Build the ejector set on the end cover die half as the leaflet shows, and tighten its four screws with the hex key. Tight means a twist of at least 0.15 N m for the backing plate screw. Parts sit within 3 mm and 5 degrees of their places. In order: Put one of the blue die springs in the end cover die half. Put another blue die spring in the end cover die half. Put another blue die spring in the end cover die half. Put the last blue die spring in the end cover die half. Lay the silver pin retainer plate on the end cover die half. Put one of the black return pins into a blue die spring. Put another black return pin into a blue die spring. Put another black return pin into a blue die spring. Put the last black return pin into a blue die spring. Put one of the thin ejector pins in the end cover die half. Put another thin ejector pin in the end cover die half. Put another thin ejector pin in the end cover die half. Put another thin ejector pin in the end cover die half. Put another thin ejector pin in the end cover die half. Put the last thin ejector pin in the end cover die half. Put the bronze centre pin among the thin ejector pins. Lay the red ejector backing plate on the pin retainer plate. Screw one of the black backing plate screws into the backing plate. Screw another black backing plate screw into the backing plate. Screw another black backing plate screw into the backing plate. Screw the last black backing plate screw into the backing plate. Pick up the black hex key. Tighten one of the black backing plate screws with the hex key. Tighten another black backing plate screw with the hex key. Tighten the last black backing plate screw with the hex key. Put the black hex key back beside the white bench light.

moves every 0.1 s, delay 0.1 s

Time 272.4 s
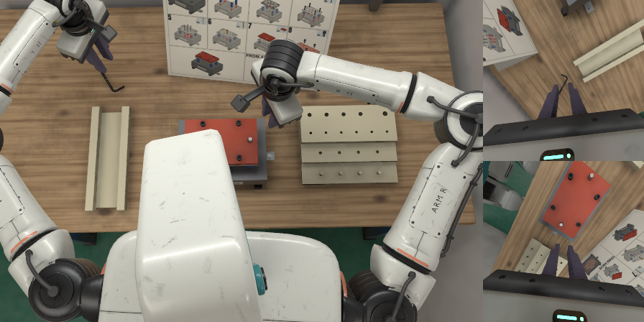C576 R518734334500600500441500581020e587659305 L417746375500600500457500410025e386679306

L488521509500518500500
L488522509500518500500
L488523508500518500500
L488525509501519500500
L488527509501518501500
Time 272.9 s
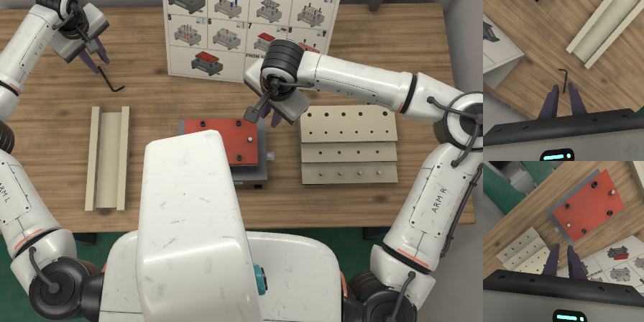C576 R518734334500600500428500570020e587659305 L410760380500600500426500433025e389685308

L490531508501515501500
L493534506500511500500
L495528503500506500500
L498517501
L500509500
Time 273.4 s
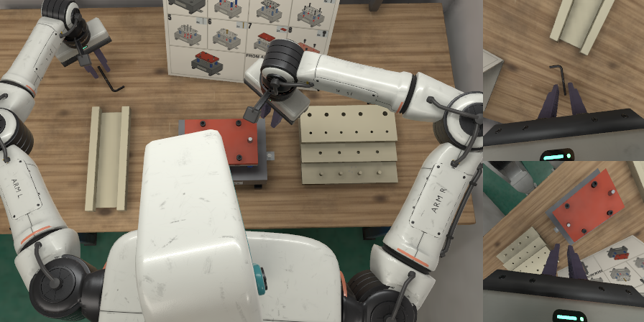C576 R518734335500600500428500570020e587658305 L407774383500600500416500446025e393692310

L500505500
L500502501
hold
hold
hold
L500505500
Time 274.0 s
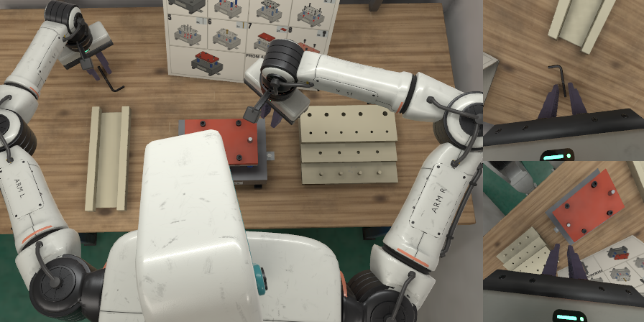C576 R518734334500600500428500570020e587658305 L407776383500600500416500446025e394692310

L500510500
L500513499
L500513499
L500508500
hold
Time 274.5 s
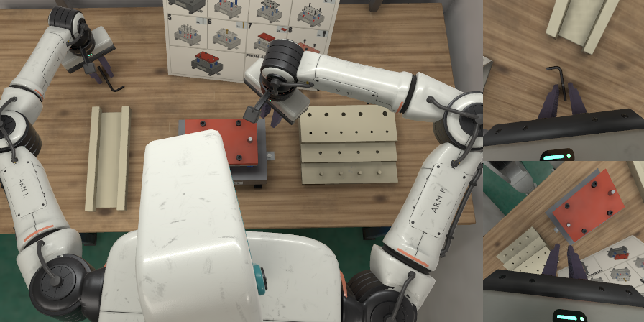C576 R518734334500600500428500570020e587658305 L407781382500600500416500446025e395695311

hold
L500501500500501500475
hold
hold
hold
hold
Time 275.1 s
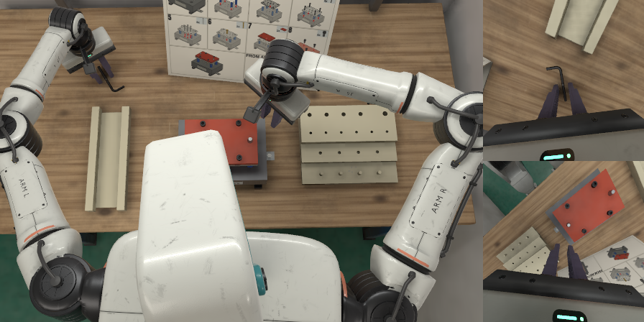C576 R518734334500600500428500570020e587658305 L407781383500600500415500447014e395695311

L500501500
L500499500
L500488500
L501475499500499500500
L508461495499496497500e489479498
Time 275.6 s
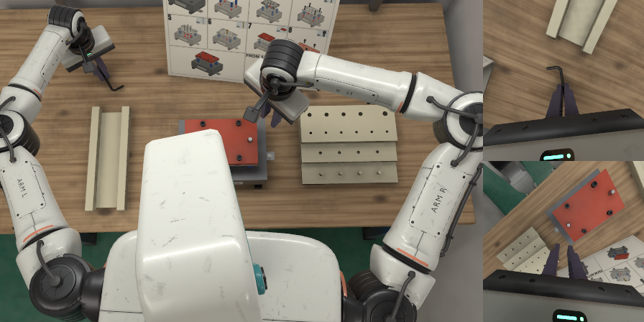C576 R518734334500600500428500570020e587659305 L407774382500600500416500446006e393692310

R499500500500499500504 L515455489497492494500
R496497502501497502500 L521460483495488491500
R491494504502495505500 L526470480494486489500
R485490506504491509500 L528476479493486488500
R481487507505489512500 L529478480493486488500
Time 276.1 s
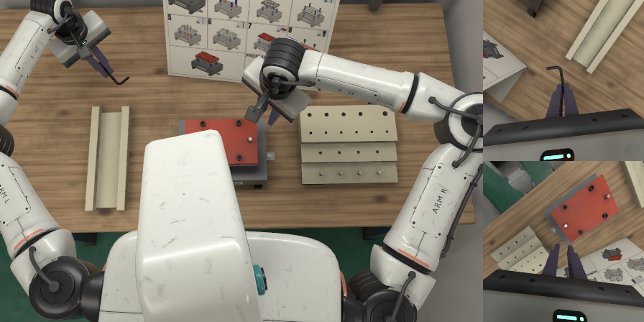C576 R514731336492600503423492563024e588659305 L418757374516598494429507429006e386685306

R480485508505488512500 L528480480494485488500
R479485508504487512500 L528481480494485488500
R478486507504487513500 L528482480493485488500
R479486507505488513500 L528483480493486489500
R480485508505488513500 L528483481494486489500
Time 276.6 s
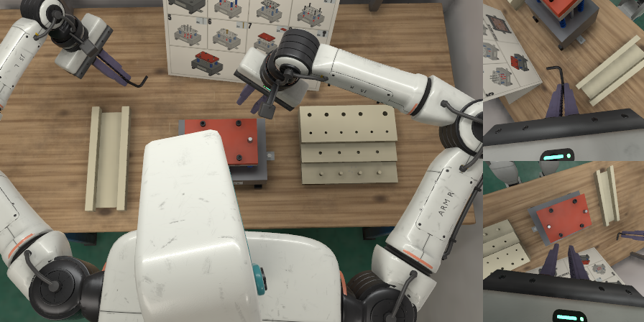C576 R503723340468594507415468542024e592663304 L433747363538592490454510412006e379685299

R479484507505488513500 L527484481494485488500
R479485507505488513500 L527485481494485488500
R479485507505488513500 L527486482494486488500
R478486506505488513500 L527485482494486488500
R477487506505487513500 L527485482494486489500
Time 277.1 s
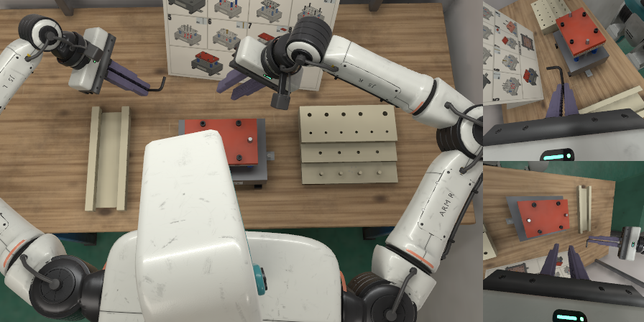C576 R491715344445583505419445519024e593670305 L448738352559581495482507402006e371686291

R472491506505487513500 L524486484495487490500e489497484
R468497505504488512500 L521488487496489491500
R466508503503492509500e482515510 L514491491497492493500
R467517502503495506500e482514509 L508495494498496496500
R476517500e487510506 L504498497499498498500
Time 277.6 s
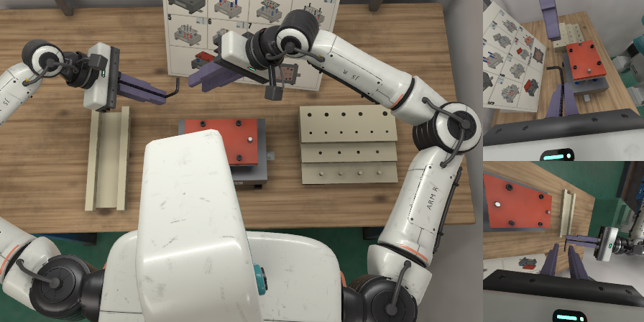C576 R474716346430572499428430499024e585679309 L458733346570572501500501400006e367685284

R486512500 L502499499499499498500
R493506500500500501500 L501499499
R496504500
hold
hold
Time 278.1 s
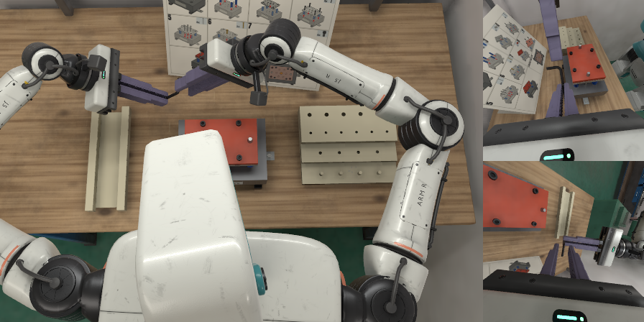C576 R470720347429571499429429499024e583681311 L458732345571571501501500400006e367685284

hold
R494507500
R487514500
R483517499
R484515499501500500500
R491509500
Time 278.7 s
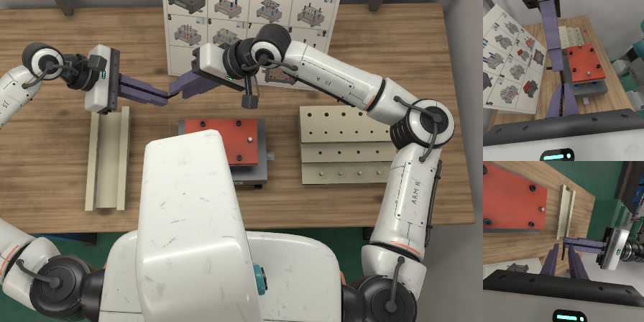C576 R464726346429571498429429499024e578684312 L458733346571571501501500400006e367685284

hold
R500500500
R500500500500500500476
hold
hold
hold
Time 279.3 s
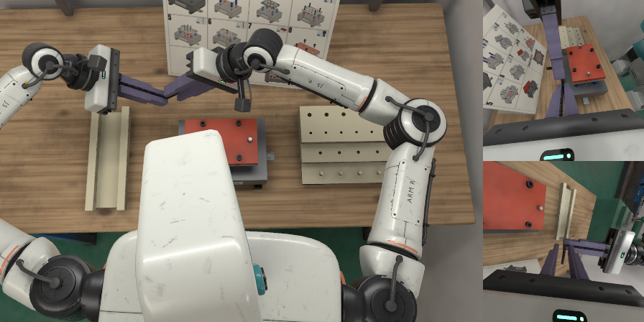C576 R463727347429571499429429498024e577684312 L458732345571571501501500400006e367685284

hold
hold
R500500500
hold
hold
L500500500500500500518
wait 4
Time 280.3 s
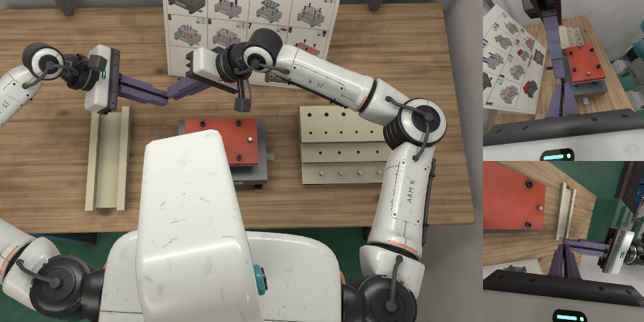C576 R463727347429571499429429498005e577684312 L458733345571571501501500400021e367685284

hold
L497497500
L492492500
R502499499500500498500 L486486500
R506499498500500494500 L481480499
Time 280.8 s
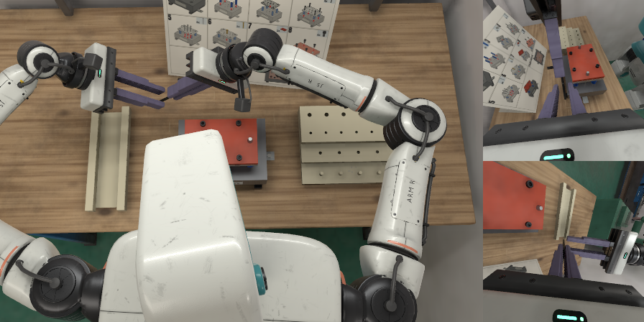C576 R463727346430571499429430498005e577683312 L455729345571571501501500400024e366684282

R510498497500500490500 L480479499
R514497496500500486500 L483483500
R518496496501500484500 L490490500
R519495495501500483500 L496496500
R519495495500500482500
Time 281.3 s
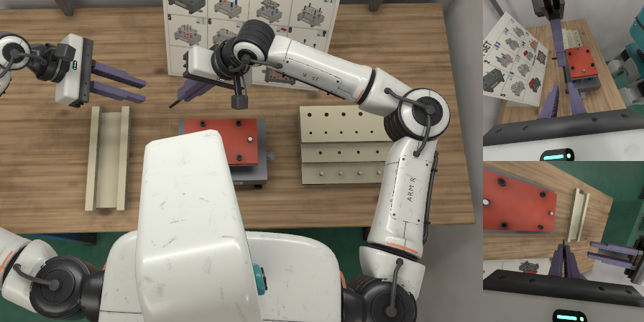C576 R472725344453588500412453498005e573672313 L448722345571571501501500400024e364682279

R519495495500500482500
R519495495500500482500
R519494495500500482500
R519494495500500483500
R519494495500500483500
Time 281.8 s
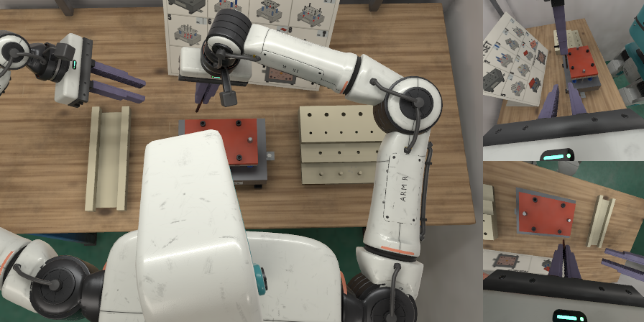C576 R483722341484599500401484498005e564660313 L448722345571571501501500400024e364682279

R517495496500500485500e482482496
R513496497500500488500
R511497497500502492500
R512499496500506496500
R516501495500510499500
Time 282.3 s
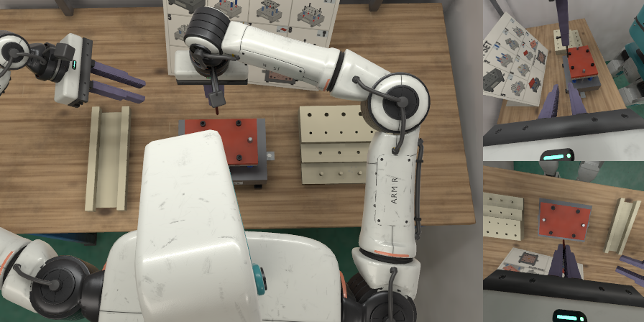C576 R490720339501600500400501504005e559654311 L448722345571571501501500400024e364683279

R522501494500514500500
R523502494500515500500
R519503495500513500500
R513504496500509500500
R507506498500505500500
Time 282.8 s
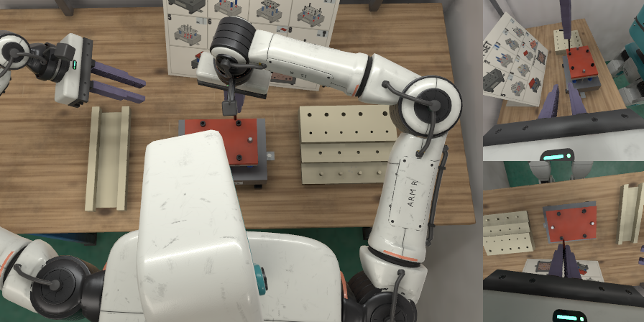C576 R500722336500600500403500526005e569653309 L448722345571571501501500400024e364683279

R503506499
R501505499
hold
R500501500
hold
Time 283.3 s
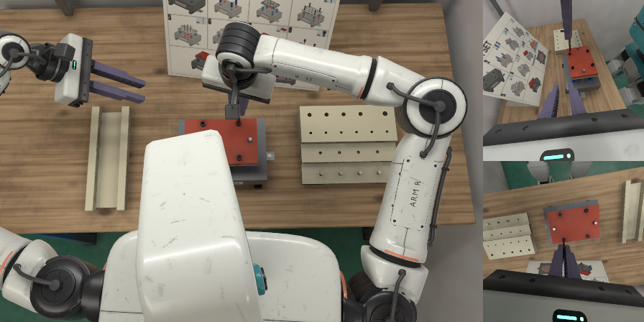C576 R500724336500600500404500527005e570654310 L448722345571571501501500400024e364683279

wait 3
R500504501
R500508501
R500509501
R500507500
R500504500
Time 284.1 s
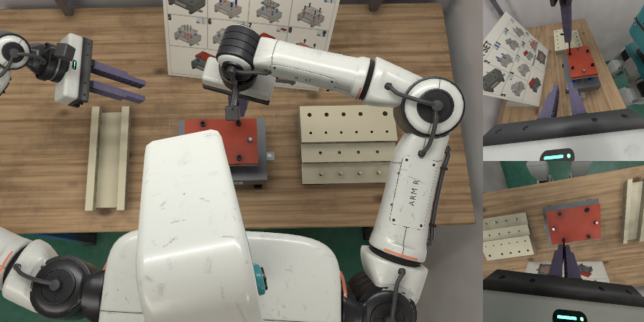C576 R500727336500600500404500527005e570655310 L448722345571571501501500400024e364683279

hold
hold
R501500500500522500500
R501501499500543500500
R501501499500550500500e500489496
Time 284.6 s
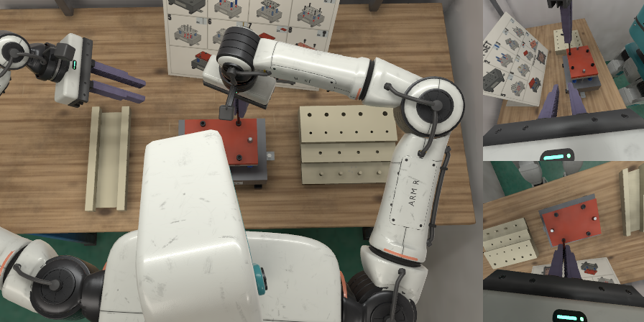C576 R500727336500600500417500556005e570654310 L448722345571571501501500400024e364683279

R501500499500550500500
R501500498500550500500
R501500498500550500500
R500500498500551500500e498487495
R500500498500551500500
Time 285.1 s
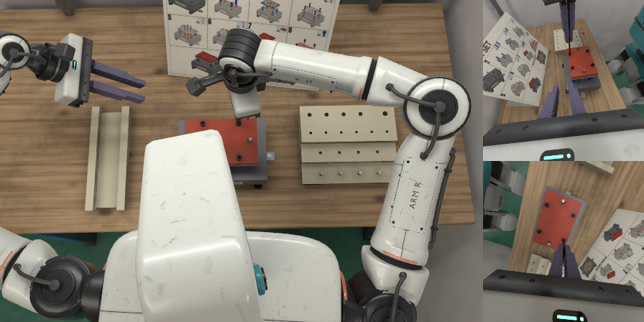C576 R501728335500600500497500600005e570648308 L448722345571571501501500400024e364682279

R499500498500550500500
R499500498500550500500
R498500498500551500500e494487494
R498500498500551500500
R498500499500551500500
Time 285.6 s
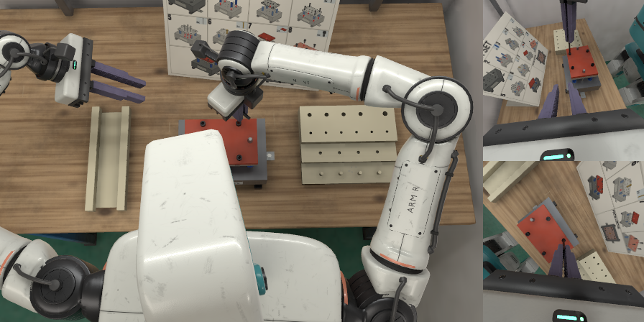C576 R500728335500600500580500560005e567642305 L448722345571571501501500400024e364683279

R498500499500550500500e492486493
R498500500500550501500
R498500500500551500500
R498500500500551500500
R498500500500547500500
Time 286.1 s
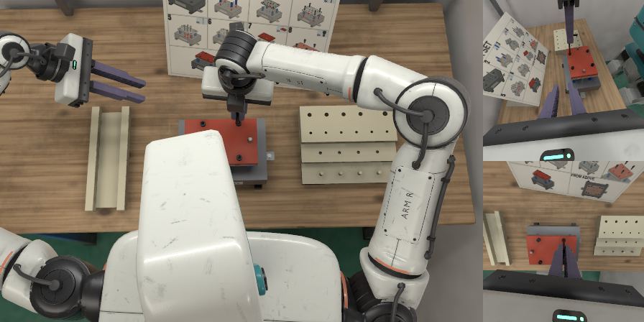C576 R499728334500600500592500462005e562635301 L448722345571571501501500400024e364682279

R499500500500530500500
R499500500
hold
hold
R500500500500495499500
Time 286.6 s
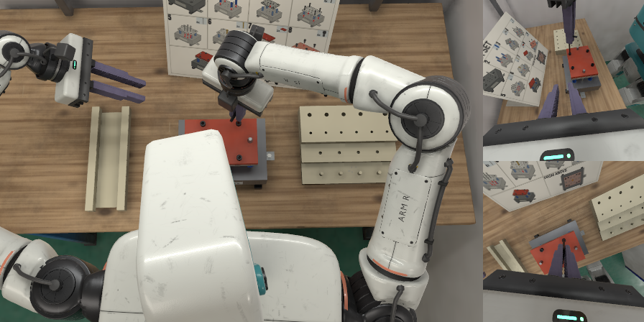C576 R499728335500600500585500447005e561633300 L448722345571571501501500400024e364682279

R500500500500489499500
R500495500500491500500
R500489500
R500486500e500493495
R500488500500496500500
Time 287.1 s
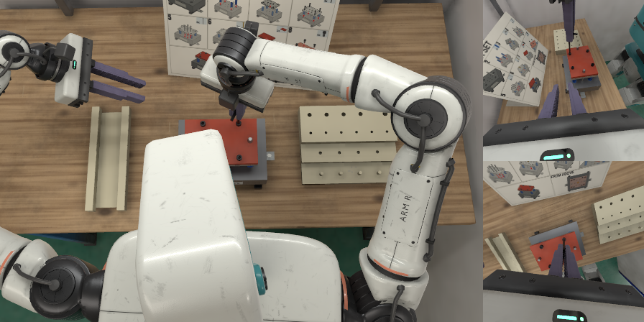C576 R499724334500600500590500456005e561632299 L448722345571571501501500400024e364682279

R500493500500478500500
R500498500500458500500 L500500500
R501500500500449500500
R500500500500447500500
R500500500500447500500
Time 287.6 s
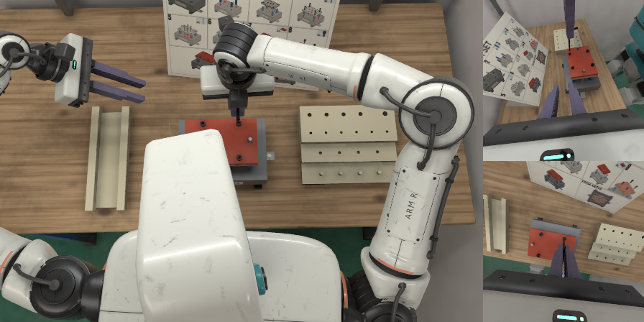C576 R499722334500600500596500527005e565638303 L448722345571571501501500400024e364682279

R500500500500447500500e505512506
R500500500500447500500
R500500500500447500500
R500500500500447500500
R500500500500447500500e503510505
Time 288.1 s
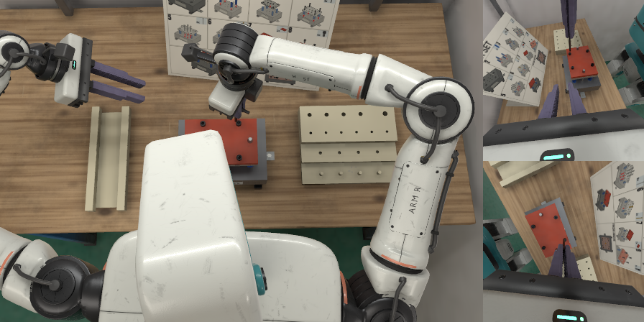C576 R499722334500600500529500596005e568645306 L448722345571571501501500400024e364683279

R500500500500447500500
R500500500500447500500
R500500500500447500500
R499500499500450500500
R495500495500466500500
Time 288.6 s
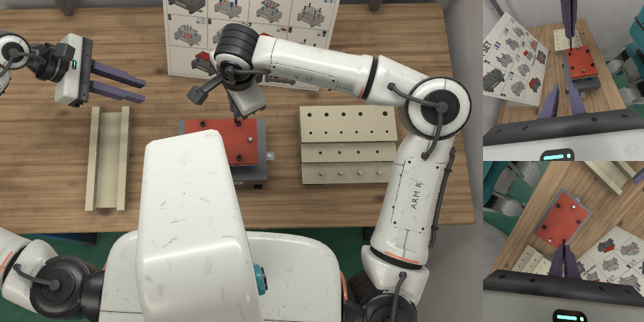C576 R499722334500600500437500577005e570651309 L448722345571571501501500400024e364682279

R490500491500482499500
R485499484500486499500e488496501
R481499480500485500500e486495500
R478499478500484501500
R478498478499483500500
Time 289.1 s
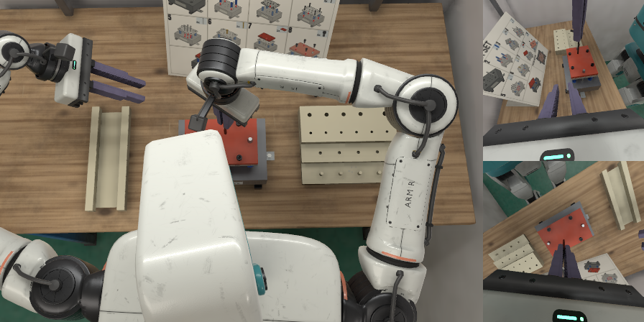C576 R491722326500600500415500553005e564650309 L448722345571571501501500400024e364683279

R478498478499483500500
R479499479500484500500
R483501482500487501500
R487502488500490501500
R493505493500494500500
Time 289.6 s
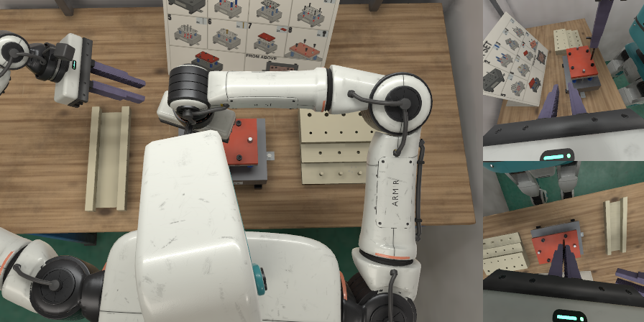C576 R480722316500600500404500528005e556651310 L448722345571571501501500400024e364683279

R497506497
R499505499
R500503500
R500502500
hold
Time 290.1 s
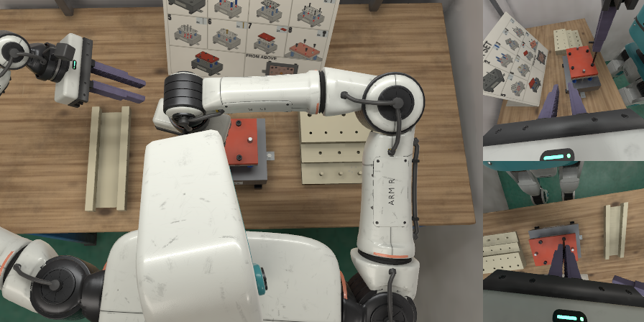C576 R480724315500600500404500526005e554652311 L448722345571571501501500400024e364683279

hold
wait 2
R500504500
R500508500
R500509500
R500507500
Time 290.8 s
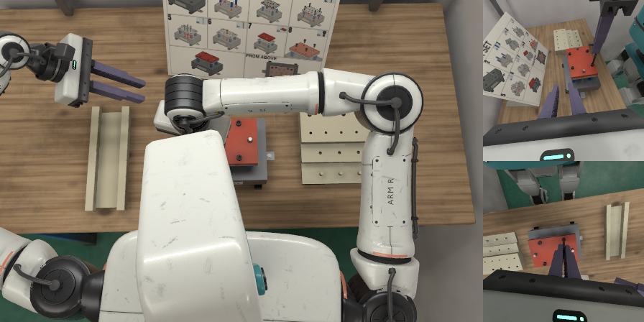C576 R480727315500600500404500526005e554653311 L448722345571571501501500400024e364683279

hold
R500501500
hold
hold
R501500499500521500500
R501500499500543500500e500488496
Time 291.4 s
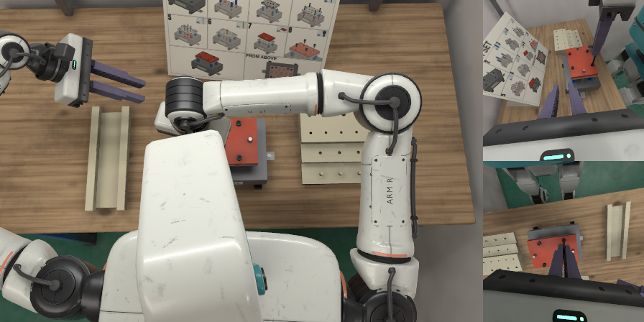C576 R480727315500600500408500538005e554653311 L448722345571571501501500400024e364683279

R502500499500552500500
R501500498500552500500
R501500498500552500500
R501500498500552500500e497484492
R500500498500552500500
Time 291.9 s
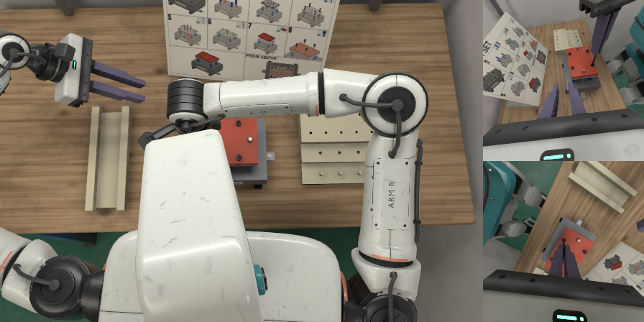C576 R480728314500600500480500598005e554645308 L448722345571571501501500400024e364682279

R500500497500553500500
R499500497500553500500
R499500498500552500500e493483490
R498500498500552500500
R498500498500552500500
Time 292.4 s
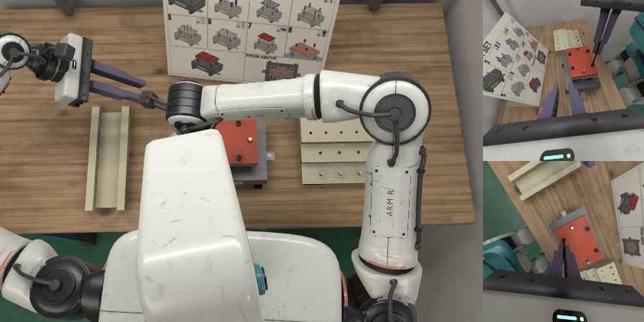C576 R480728313500600500571500570005e551636303 L448722345571571501501500400024e364682279

R498500499500552500500
R498500499500553500500e489484486
R498500499500553500500
R498500500500549500500
R499500500500531500500
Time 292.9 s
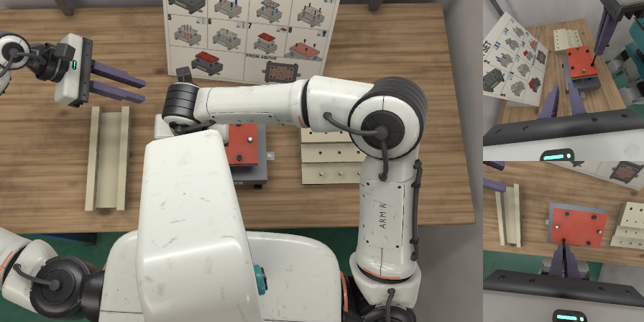C576 R479728313500600500597500477005e545629296 L448722345571571501501500400024e364682279

hold
hold
hold
R500500500500495499500
R500499499500490499500
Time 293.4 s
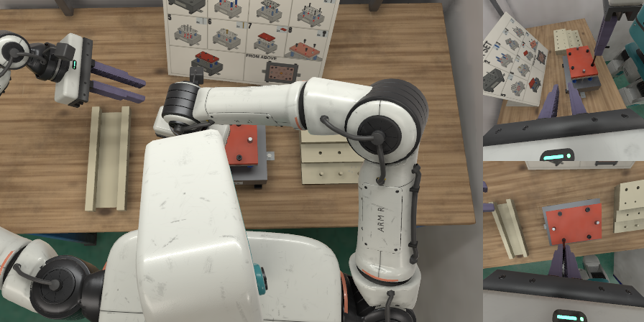C576 R479728313500600500597500476005e545628296 L448722345571571501501500400024e364682279

R500495499500491500500
R500489500
R500487500
R500488500500497500500
R500492500500480500500
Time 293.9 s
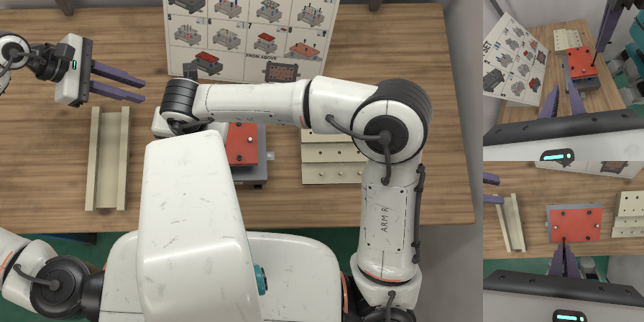C576 R479723313500600500599500485005e547627295 L448722345571571501501500400024e364682279

R500497501500461500500
R500500501500452500500e506513512
R500500500500450500500
R500500500500450500500
R500501500500450500500
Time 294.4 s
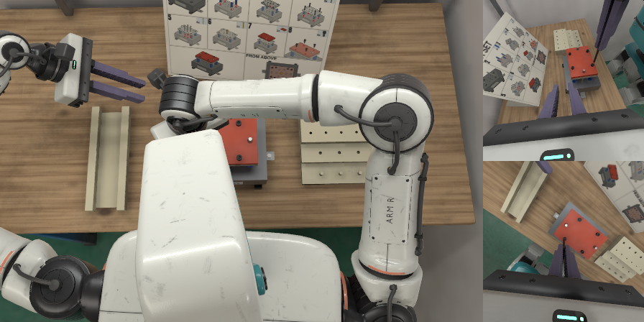C576 R479722313500600500570500572005e551635301 L448722345571571501501500400024e364682279

R500500500500450500500
R500500500500450500500
R500500500500451500500e504513508
R500500500500451500500
R500500500500450500500
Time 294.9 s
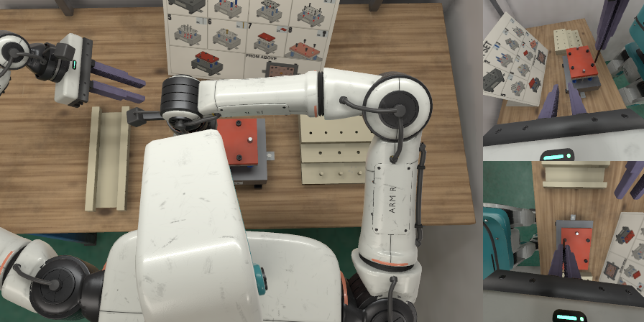C576 R479722313500600500484500599005e553643307 L448722345571571501501500400024e364682279

R501501500500450500500
R500500500500450500500
R500500500500450500500e500510504
R500500500500450500500
R500500500500450500500
